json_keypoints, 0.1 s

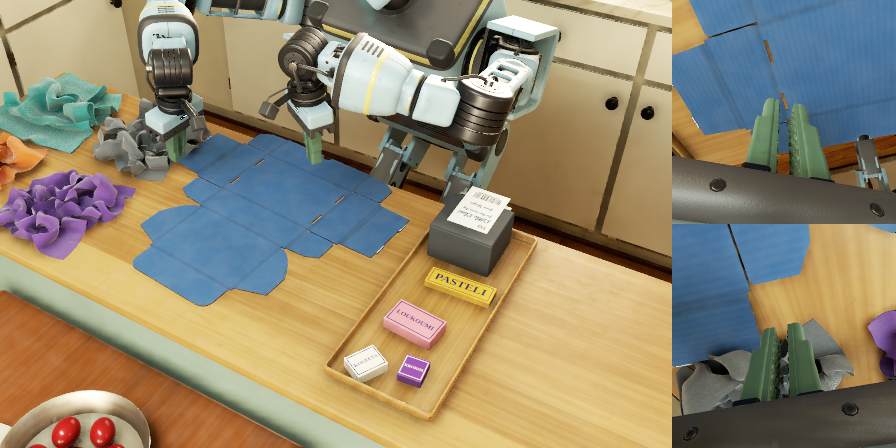R 572 -229 68, -1 -15 -99, 100 0 -1, 8. L 488 61 137, -3 4 -100, -48 -88 -2, 10. Base. Camera 1413 816 987, -60 -46 -65, -60 80 -1
{"right": {"points": [573.1, -211.1, 186.6, 557.9, -228.8, 68.0, 586.2, -228.7, 67.7]}, "left": {"points": [492.0, 55.4, 256.6, 481.1, 47.7, 136.4, 495.5, 73.7, 137.1]}, "base": [0.0, 0.0, 0.000]}

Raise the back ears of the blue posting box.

{"right": {"points": [572.9, -209.5, 157.2, 561.7, -227.0, 38.6, 581.7, -227.0, 38.4]}, "left": {"points": [510.0, 78.9, 247.2, 500.1, 78.5, 127.2, 512.7, 94.3, 127.8]}}
